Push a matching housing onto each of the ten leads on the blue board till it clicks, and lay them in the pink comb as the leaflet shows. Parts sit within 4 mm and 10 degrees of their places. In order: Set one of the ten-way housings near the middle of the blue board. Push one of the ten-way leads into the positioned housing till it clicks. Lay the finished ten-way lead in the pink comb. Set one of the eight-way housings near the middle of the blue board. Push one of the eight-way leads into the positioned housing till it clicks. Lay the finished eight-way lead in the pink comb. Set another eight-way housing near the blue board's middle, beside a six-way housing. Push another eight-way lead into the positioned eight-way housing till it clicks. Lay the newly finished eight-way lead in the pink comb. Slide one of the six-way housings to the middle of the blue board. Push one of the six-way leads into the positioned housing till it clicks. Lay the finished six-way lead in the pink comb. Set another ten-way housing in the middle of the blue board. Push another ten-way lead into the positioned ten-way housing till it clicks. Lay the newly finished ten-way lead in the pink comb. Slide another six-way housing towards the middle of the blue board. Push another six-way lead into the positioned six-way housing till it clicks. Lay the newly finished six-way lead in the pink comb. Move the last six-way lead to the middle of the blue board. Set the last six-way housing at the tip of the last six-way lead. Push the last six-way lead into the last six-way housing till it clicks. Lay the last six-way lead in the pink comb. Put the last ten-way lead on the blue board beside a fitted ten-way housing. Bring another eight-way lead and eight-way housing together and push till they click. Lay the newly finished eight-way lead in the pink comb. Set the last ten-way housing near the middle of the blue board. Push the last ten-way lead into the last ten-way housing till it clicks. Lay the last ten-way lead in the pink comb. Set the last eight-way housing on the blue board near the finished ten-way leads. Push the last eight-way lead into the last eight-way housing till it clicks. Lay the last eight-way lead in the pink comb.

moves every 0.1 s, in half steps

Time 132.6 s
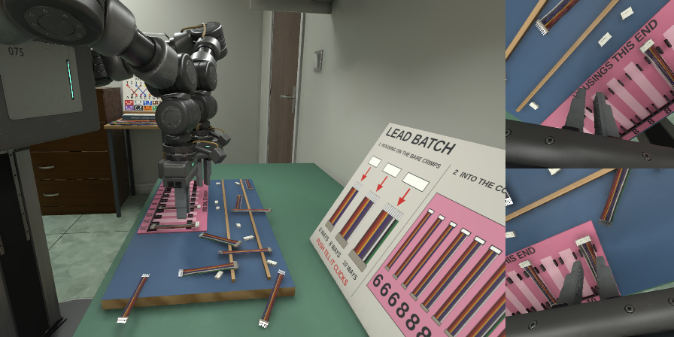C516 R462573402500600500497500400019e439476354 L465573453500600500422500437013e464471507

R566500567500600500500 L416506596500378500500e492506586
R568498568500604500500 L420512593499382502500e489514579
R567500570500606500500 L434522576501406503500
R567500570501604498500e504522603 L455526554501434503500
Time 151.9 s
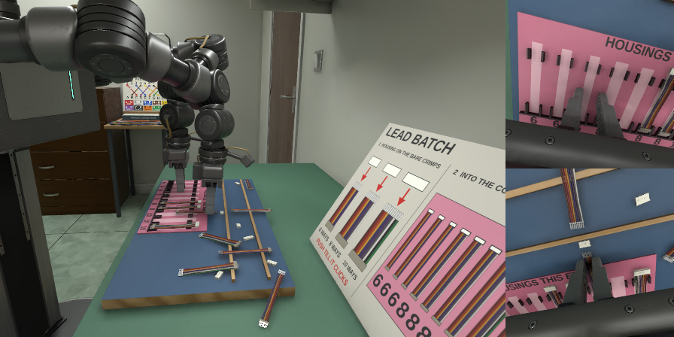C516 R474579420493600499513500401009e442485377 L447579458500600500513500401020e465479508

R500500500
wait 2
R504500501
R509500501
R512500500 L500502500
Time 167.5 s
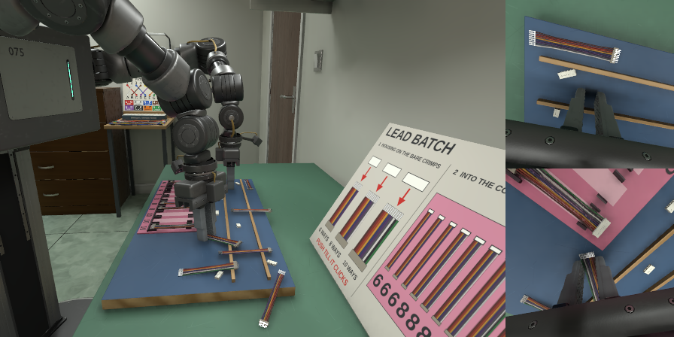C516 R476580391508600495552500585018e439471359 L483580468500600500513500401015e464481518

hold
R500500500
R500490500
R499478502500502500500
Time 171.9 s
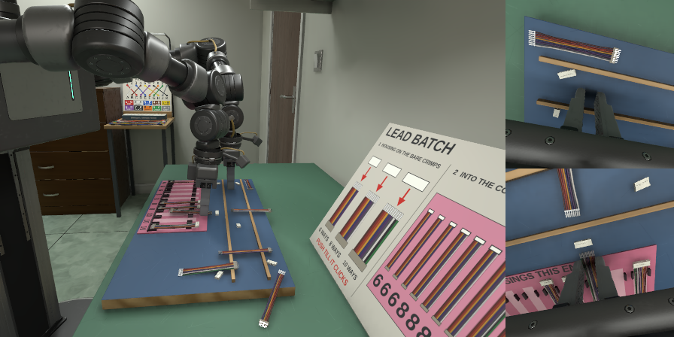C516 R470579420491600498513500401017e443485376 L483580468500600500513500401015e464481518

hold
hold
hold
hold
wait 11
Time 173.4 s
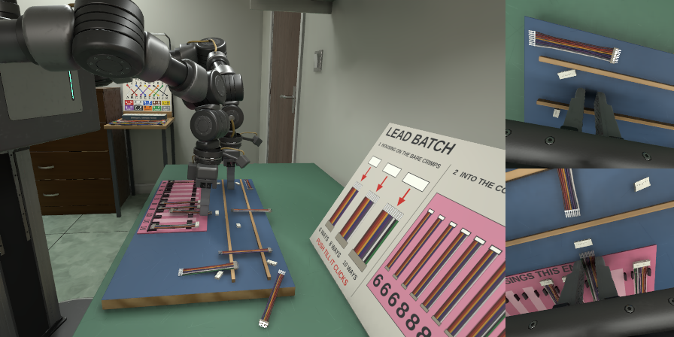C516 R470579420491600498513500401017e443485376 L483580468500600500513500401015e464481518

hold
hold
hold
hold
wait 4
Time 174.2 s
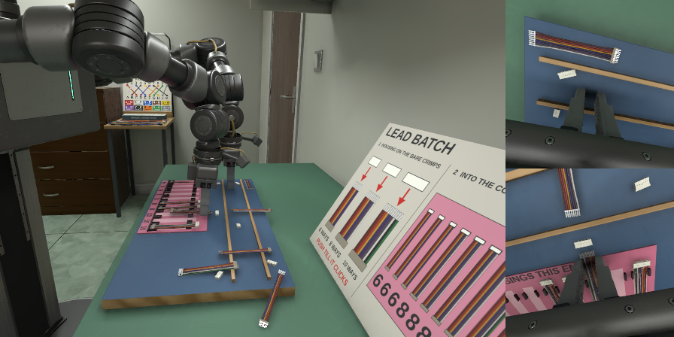C516 R470579420491600498513500401017e443485376 L483580468500600500513500401015e464481518

hold
hold
hold
hold
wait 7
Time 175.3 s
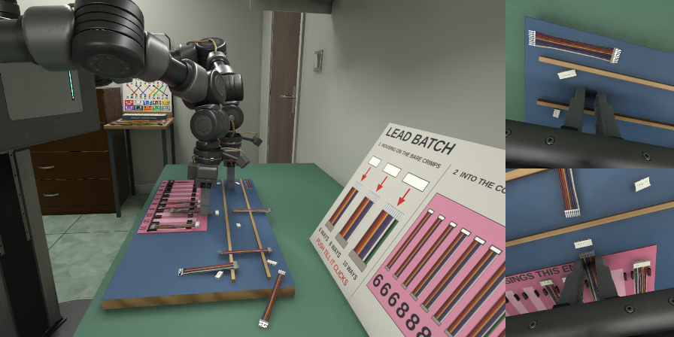C516 R470579420491600498513500401017e443485376 L483580468500600500513500401015e464481518

hold
hold
hold
hold
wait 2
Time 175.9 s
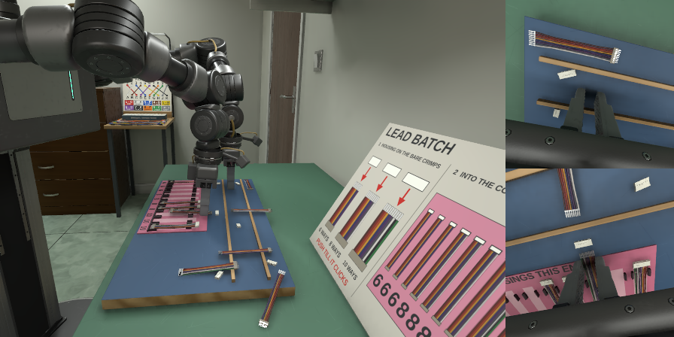C516 R470579420491600498513500401017e443485376 L483580468500600500513500401015e464481518

R506500502 L496500499
R511500502 L491500499
R512500503 L487500498
R512500503 L487500498
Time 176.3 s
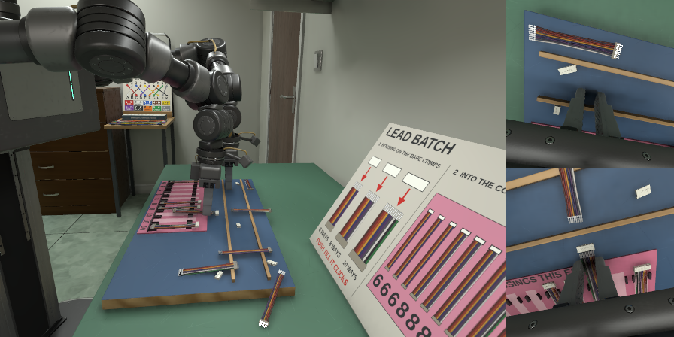C516 R472579420491600498513500401017e442485377 L482580467500600500512500401015e464481518

R512500500501500498500
R512500500
R512500500
R511500502
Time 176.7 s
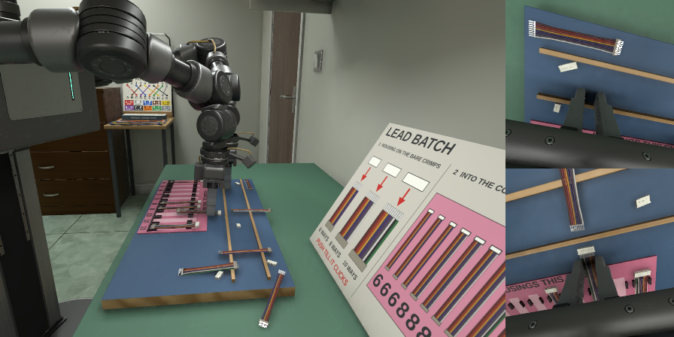C516 R474579420492600499513500401017e442486379 L481580467500600500513500401015e464481518

R511500502
R511500502 L500502500
R513500502501500498500 L500504500
R512500500 L498506499
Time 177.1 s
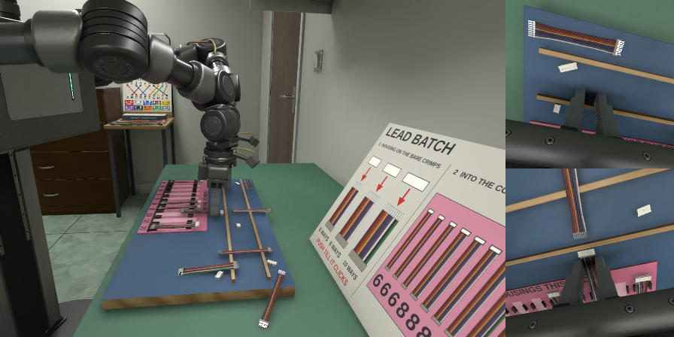C516 R477580421492600499513500401017e442486380 L481580467500600500513500401015e464481518

R512500500 L497508501
R511500502 L496510499
R512500503 L493512500
R515500503 L491514499
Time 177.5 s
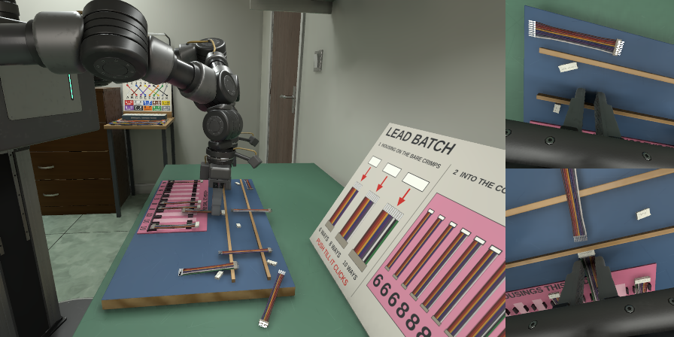C516 R477579421491600499513500401017e442487382 L481580467501600500513500401015e464481518

R519500503 L488518497
R524500504 L485520497
R527500503 L483522496
R524500504 L481526497
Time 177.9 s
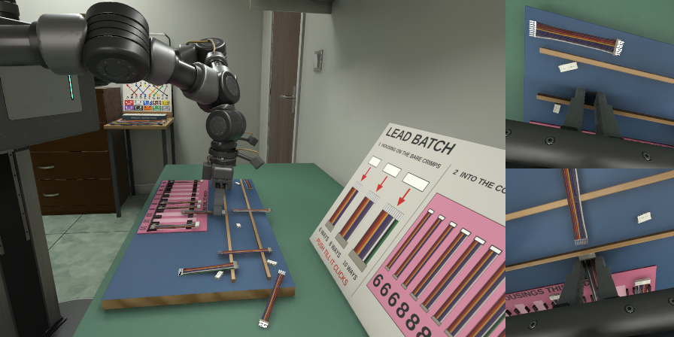C516 R478580421489599499513500401017e442487384 L481580467502600500513500401015e464481518

R528500504 L479528496
R531498504 L476530496
R536498504 L474530495
R537500505 L472530496
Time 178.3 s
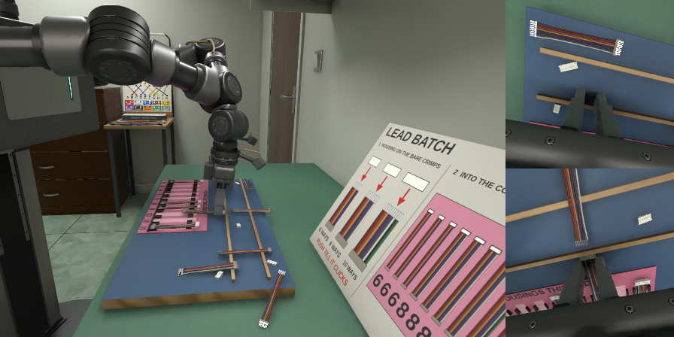C516 R479580421487599498513500401017e442488387 L481580467504600500513500401015e464481518

hold
R536500504 L474530495
R522500503 L483524496e502508497
R509498501502500487514 L494518498
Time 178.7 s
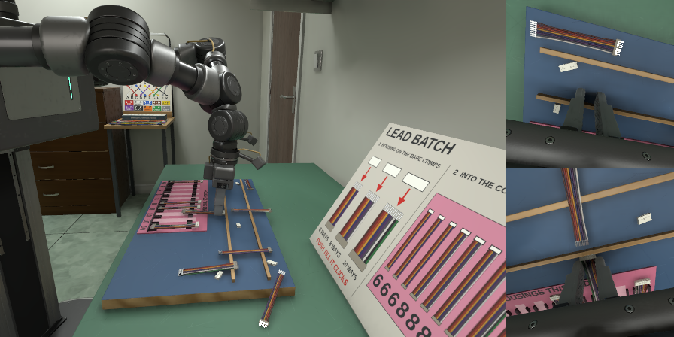C516 R479580421488599498513500401017e442488387 L481580467504600500513500401015e464481518

R507498500502500489506 L498512499
R506498502 L502506501
L503490502
R504498501 L504476501
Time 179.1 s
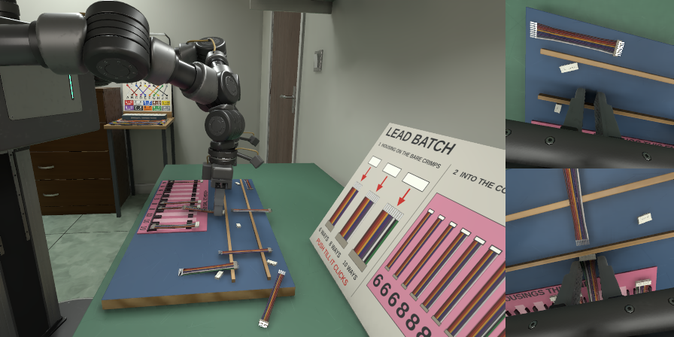C516 R479580421491600499513500401023e442487384 L481580467500600500513500401015e464480518

R491498496502500494500 L504476498
R474498495502500489500 L501488498
R461498494502500487500
R460498495503500488500
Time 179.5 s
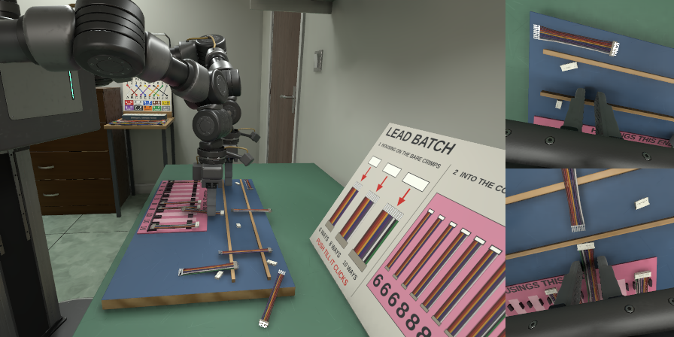C516 R474579420498600500513500401023e443485376 L482577467500600500513500401015e464478518

R473500497 L499500502
R488504500
hold
hold
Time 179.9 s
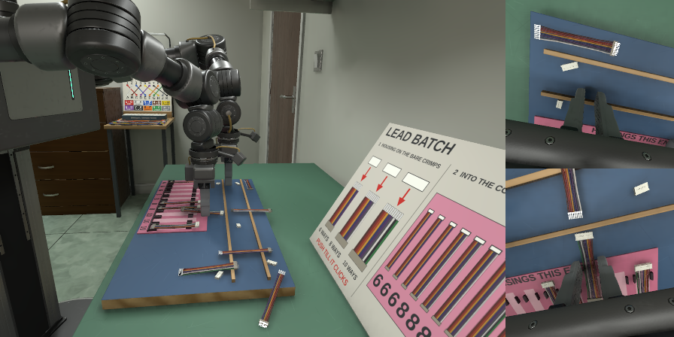C516 R471580420500600500513500401023e443485372 L482577467500600500513500401015e464478518

hold
R500502500500500500477
hold
hold
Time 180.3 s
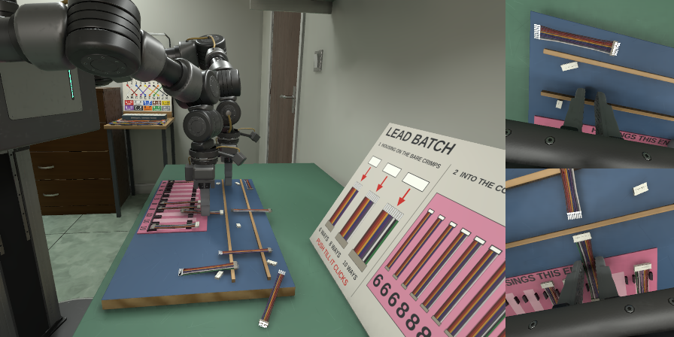C516 R471580420500600500513500401017e443485372 L481577467500600500513500401015e464478518

hold
R499500502
R494490501
R485482497
R466480494
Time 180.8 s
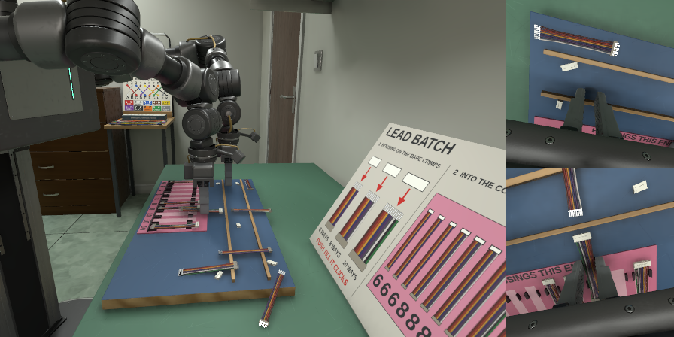C516 R470578420500600500513500401017e442484371 L482577467500600500513500401015e464478518

R443488492499500497500
R433492490
R437494490
R458502494
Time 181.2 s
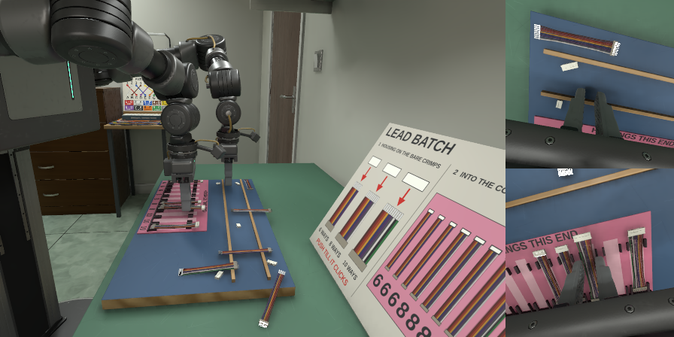C516 R459576418502600500513500401017e442482365 L481577467500600500513500401015e464478518

R482510498
hold
R500504500
hold
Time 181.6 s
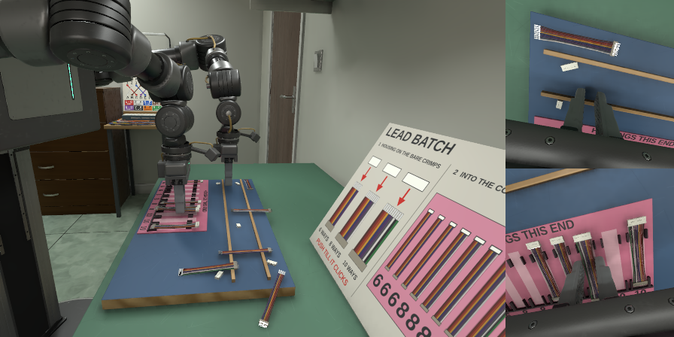C516 R456577418501600500513500401017e442483364 L482577467500600500513500401015e464478518

hold
hold
R502502501
R506504502
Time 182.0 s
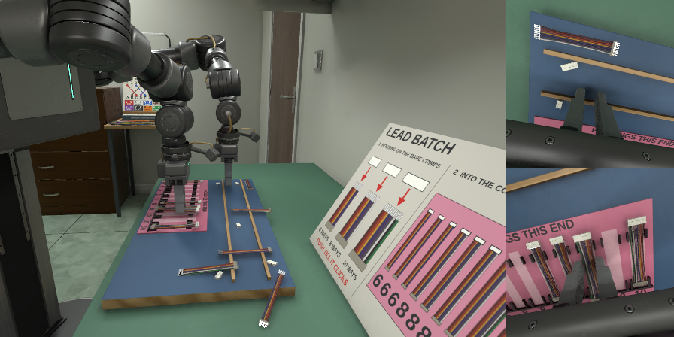C516 R456577418501600500513500401017e442483364 L482577467500600500513500401015e464478518

R504508501
R503510499501500498500
R500510500
R500506500500500500515
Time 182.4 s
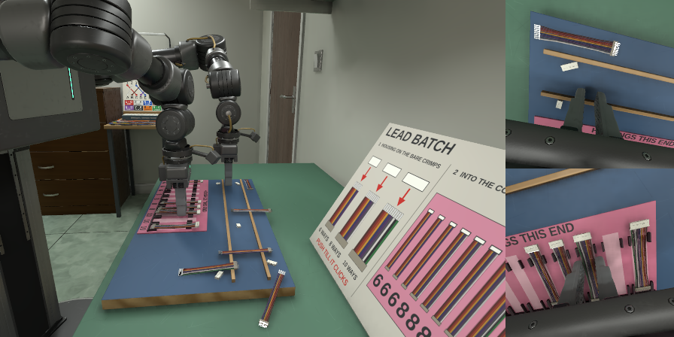C516 R457579418502600501513500401017e442485364 L482577467500600500513500401015e464478518

R498502499500500500505
hold
R500500500
hold
R500492500
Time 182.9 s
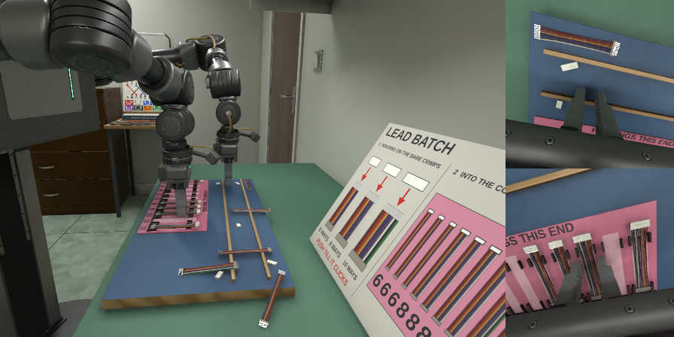C516 R457579418502600501513500401022e442485364 L482577467500600500513500401015e464478518

R499482497
R503474478
R505472448 L501498496500500500504
R512476408e482472421 L503488478500498500500
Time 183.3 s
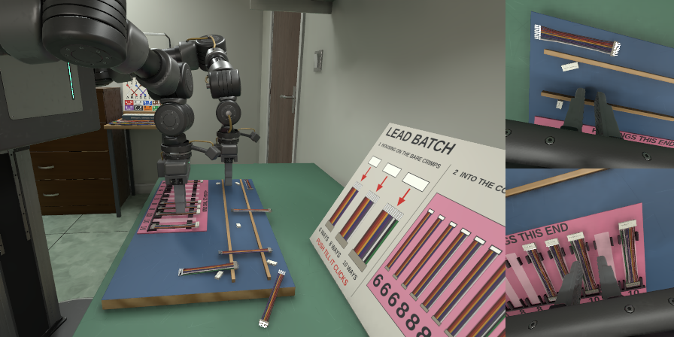C516 R457575414502600500513500401022e441482360 L482577467500600500513500401016e464478518

R516482377499500502500 L506480451
R519492357 L511478414500494500500
R518498354 L515484386501492498500
R518502354501500503500 L516492369500492500500e501500370
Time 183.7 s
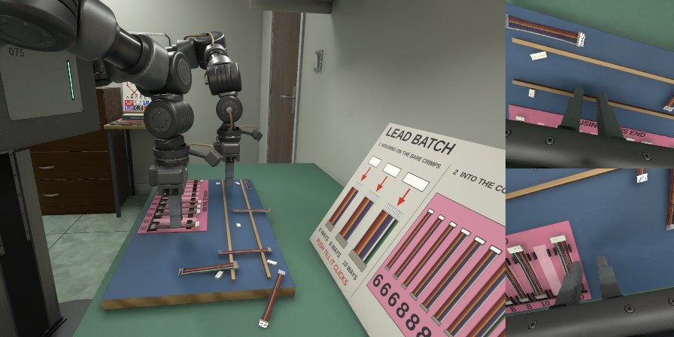C516 R461573388501600500513500401022e435478339 L484573453500600500516500401019e465477505

R517500361 L518496366500492500500e493506364
R514498387 L518498366500490500500
R509498424 L517500368500490500500
R506500461 L517502368498492499500
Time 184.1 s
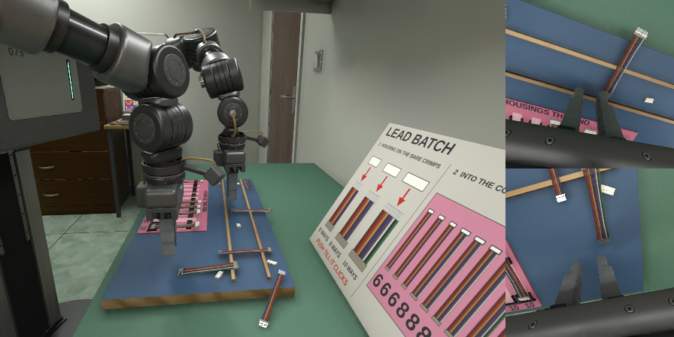C516 R463573367500600501513501401022e427478324 L487573429499600500522501402019e462480477

R503500485 L518504373499492497500
L514506397499494497500
L508504429499496497500
L506502466
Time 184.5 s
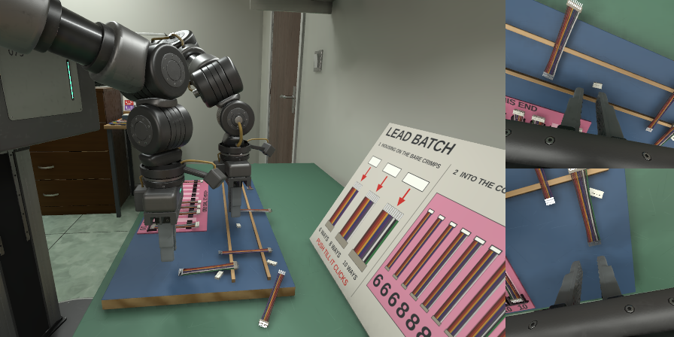C516 R464573363500600500513500401022e426478323 L489574405500600500526500404019e452486452

L503502488500498500500
hold
hold
hold
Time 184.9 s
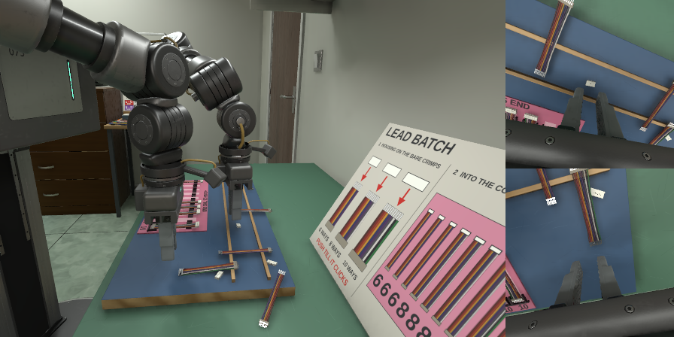C516 R464573363500600500513500401022e426478323 L490574404500600500527500404019e450488449

L503512502
L505524503
L505530503
L502526501
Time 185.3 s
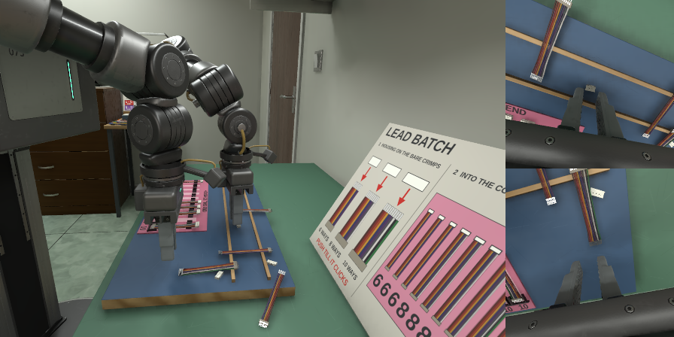C516 R464573363500600500513500401022e426478323 L490577404500600500527500404019e450491449

L500518500
L500510500
L500504500
L500502500498500499481
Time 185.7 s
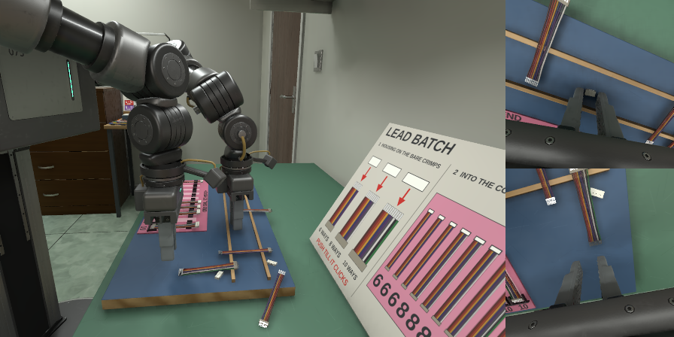C516 R464573363500600500513500401022e426478323 L491580404500600500527500404019e450493448

hold
hold
hold
L499498502
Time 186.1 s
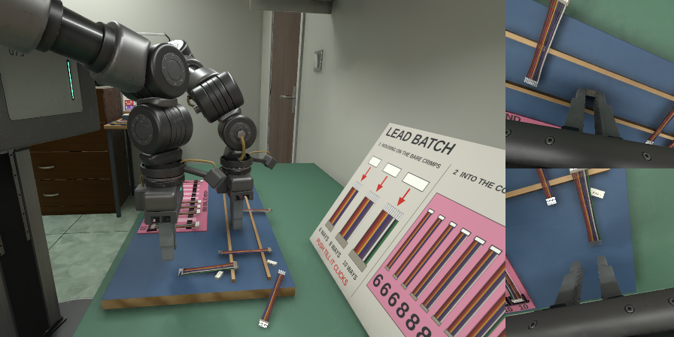C516 R464573363500600500513500401022e426478323 L491580404500600500527500404014e450492449

L499488502
L497478505
L482482517500508500500
L462492533502516501500
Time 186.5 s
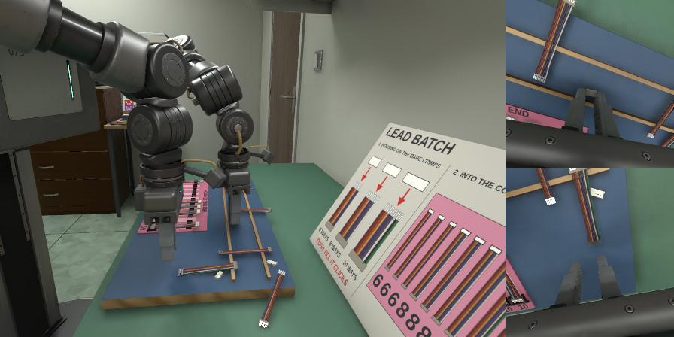C516 R464573363500600500513500401022e426478323 L489577406501600500524500403014e452489452

L451498542500522500500
R501500503500504500493 L451500542500520500500
R505500503500520500500 L468506527499514502500
R511500505500540500500 L485516512
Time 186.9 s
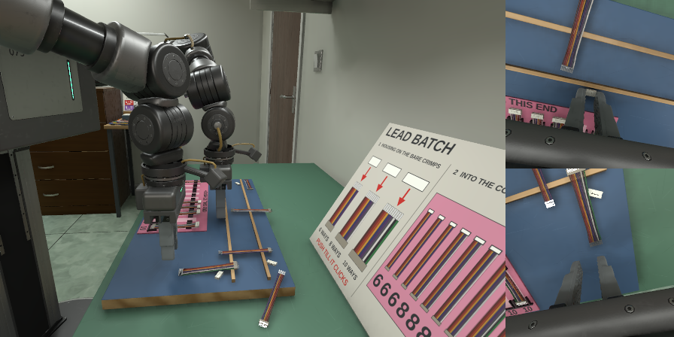C516 R464573364500600500505500400022e426478323 L481578413500600499513499401014e459485465

R521500509500572500500e510506514 L497518501
R528500511500598500500 L501514498500500500515
R532500514500614500500e517508525 L500506500500500500506
R531500515500616500500e517506528
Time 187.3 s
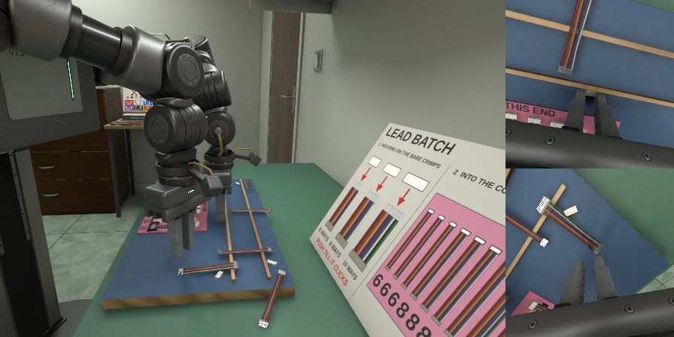C516 R469573366500600500451500413015e429480326 L481580412500600500513500401014e459487465

R532498514500616500500e516506527
R532500514500618500500e517500533 L500498500
R533500515500618500500e516506530 L500488500
R532498516500616500500e515502529 L501476503
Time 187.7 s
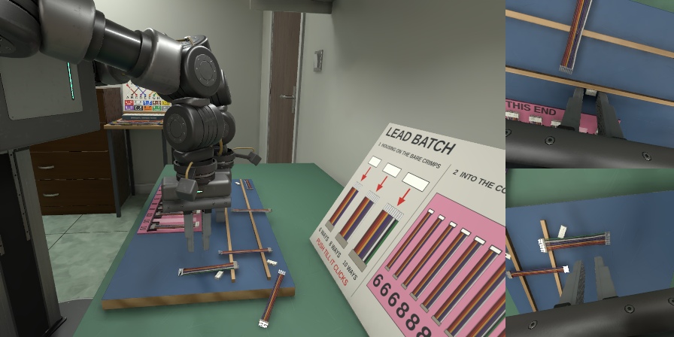C516 R476573369500600500401500484015e432481332 L481579413500600500513500401020e459486465

R531498515500618500500e515504531 L497472519
R532500514500618500500e515506531 L495474537e512470541
R533500515500618500500e514506530 L493478551
R532500516500618500500e514510530 L497480553
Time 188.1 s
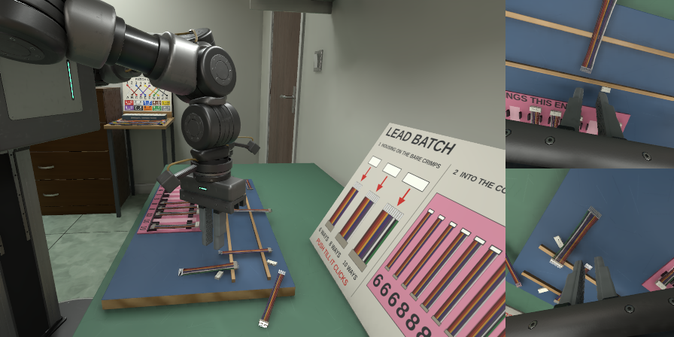C516 R483573372500600500420500560015e435482338 L480574420500600500513500401020e461481472

R532500514500618500500e515508536 L507486548
R530502512500612500500e513510532 L526494548
R524504511500588500500e510508528 L546500566
R517506506500564500500e507502522 L563502586
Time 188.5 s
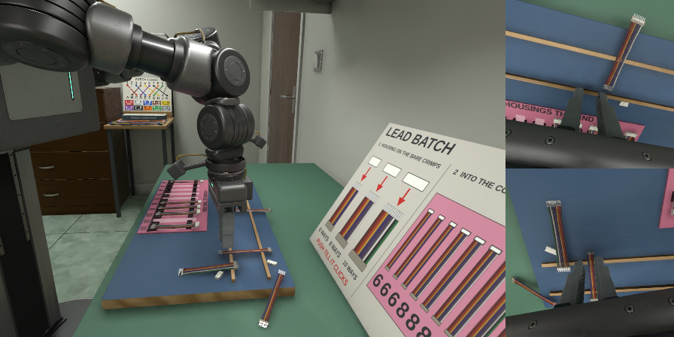C516 R488573374500600500476500597015e438484345 L486573431500600500513500401020e463479482

R509504504500534500500e504500512 L572504602
Re501498503 L572510602
L557518580
L539524554
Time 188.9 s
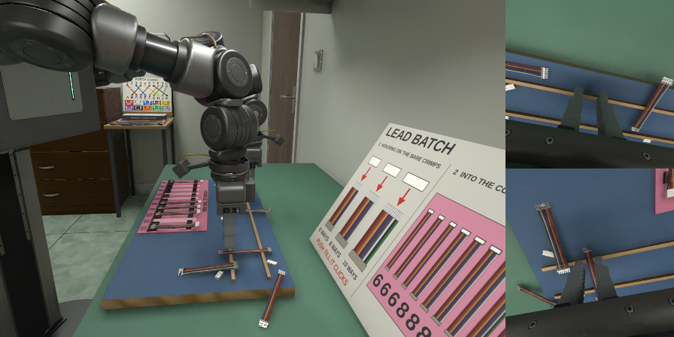C516 R489574374500600500486500599015e438484346 L499576449500600499513499401020e465480494

L519526526
L508522510501500498500
L500516500
L498510499
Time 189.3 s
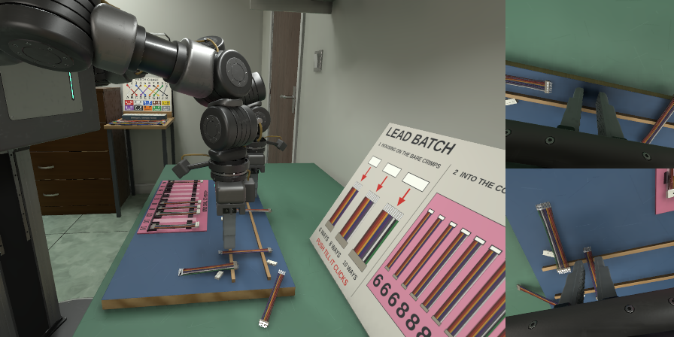C516 R489574374500600500486500599015e438484346 L500580451500600500512500401020e466483495

L500504500
hold
hold
hold
R500510500
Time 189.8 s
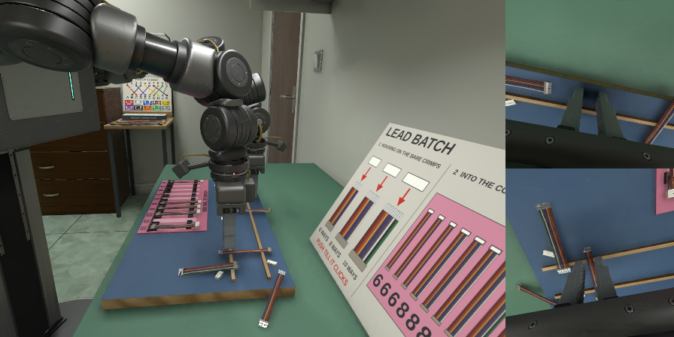C516 R489574374500600500486500599015e438484346 L500580451500600500512500401020e466483495

R500520500
R497524501
R498520499
R500512500
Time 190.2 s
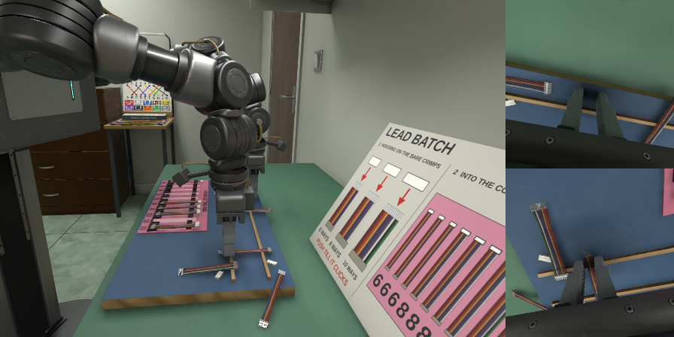C516 R489578374500600500486500599015e439486346 L500580451500600500513500401020e466483495

R500508500
hold
R500502500498500499485
hold
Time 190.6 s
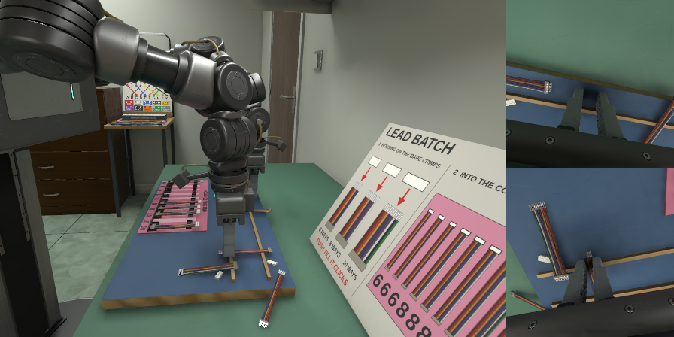C516 R489579374501600500486500599010e439487347 L500580451500600500513500401020e466483495

hold
hold
R498500499
R498492499
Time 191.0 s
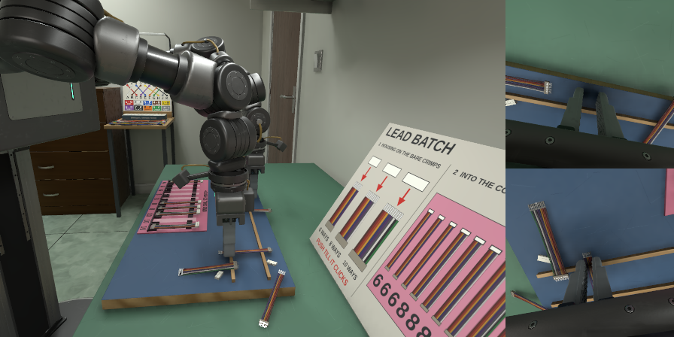C516 R489579374501600500486500599009e439487347 L500580451500600500513500401020e466483495

R497484501500496500500
R497476508500480500500
R494476517500460500500
R489478531501428498500
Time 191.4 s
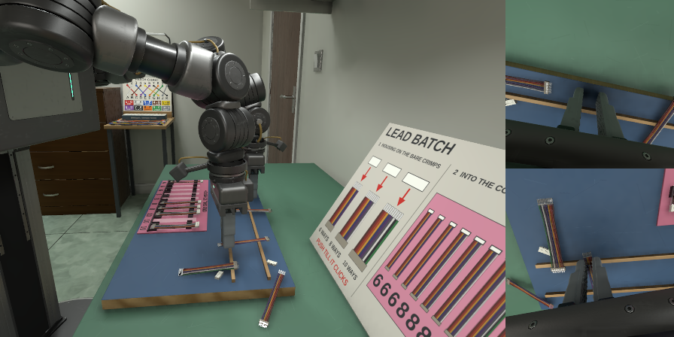C516 R488574376501600500468500595009e438484347 L500580451500600500513500401020e466483495

R484486542501404498500e501464517
R483490548501388498500e500462519
R480496549503386499500e500466522
R480500549503384499500
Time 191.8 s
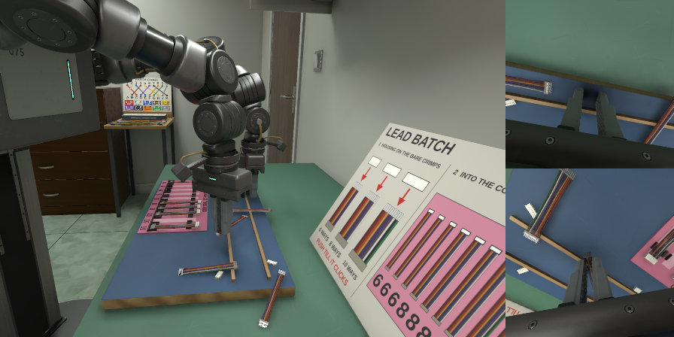C516 R484573386501600502412500547009e438477350 L500580451500600500512500401020e466483495

R481500547503384499500
R481500547503384499500
R482498550504382501500
R482498550504382501500e504486538
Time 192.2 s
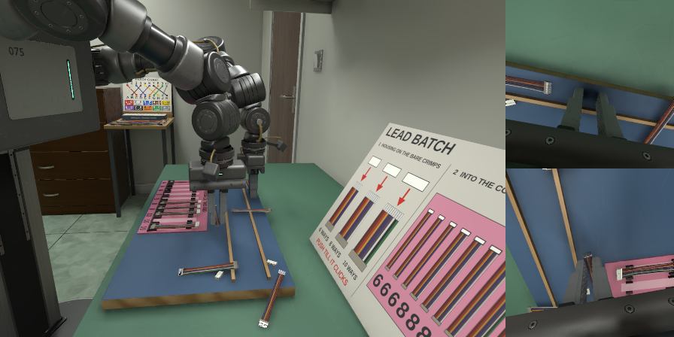C516 R481573395498600504405500469009e439473357 L500580451500600500513500401020e466483495

R480500549502384501500e505496537
R480500549502382501500e505494544
R482500550502382501500e505498547
R483504548503384502500e505500551
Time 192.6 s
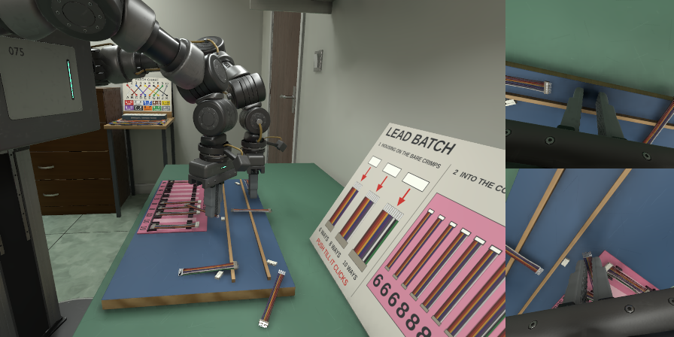C516 R477573405495600503456500410009e440472365 L500580451500600500512500401020e466483495

R481512547502390504500e504508548
R485520538501410503500e505516547
R490524527499436502500e505524532
R495522511500466500500e505522515
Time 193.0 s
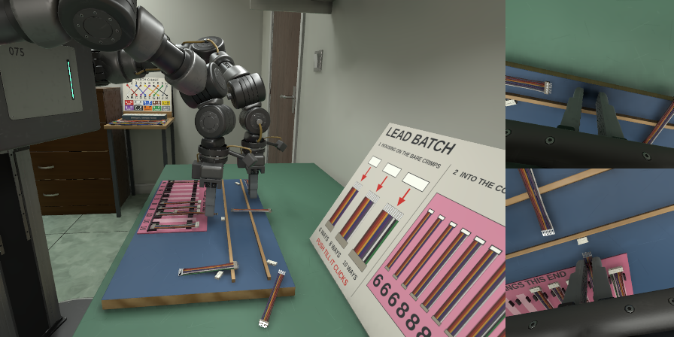C516 R475577412492600499510500401009e441474374 L500580451500600500513500401020e466483495

R498520503e504524501
R500512500
R500508500
R498504499
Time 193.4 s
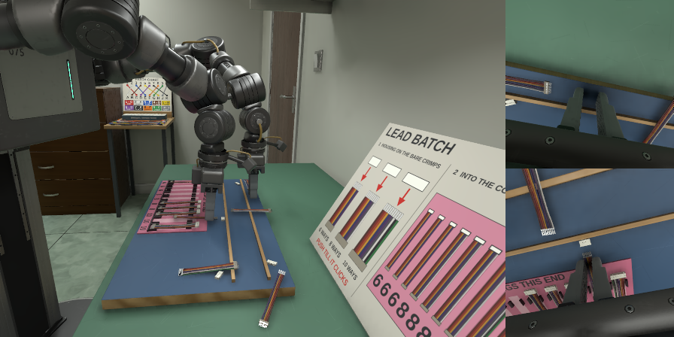C516 R474579412492600499513500401009e442478374 L500580451500600500512500401020e466483495

hold
R500500500
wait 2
R506500499
R513500499500498500500
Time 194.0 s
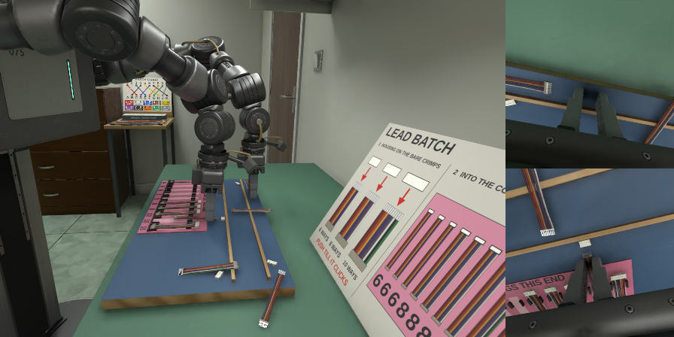C516 R475579412492600499512500401009e442478374 L500580451500600500513500401020e466483495

R514500500 L500502500
R513500502 L500504500
R512500503 L500506500
R513500502 L498506499
